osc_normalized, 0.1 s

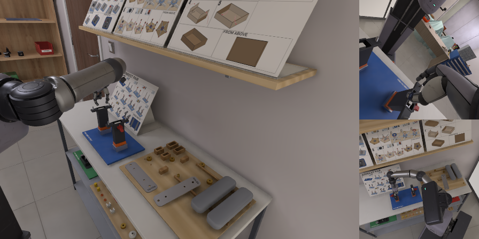R 533 -86 210, 1 -2 -100, -73 68 -2, 21, tips 13 16 105, 13 62 105, 6 37 62, -8 34 55. Base. Camera -380 -589 655, 88 10 -47, 14 -99 5

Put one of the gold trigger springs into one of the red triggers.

[0.000, 0.000, 0.000, 0.000, 0.000, 0.000, 0.46, 0.000, 0.000, 0.000, 0.000, 0.000, 0.000, 0.000, 0.000, 0.000, 0.000, 0.000, 0.000, -0.115, -0.126, 0.001]
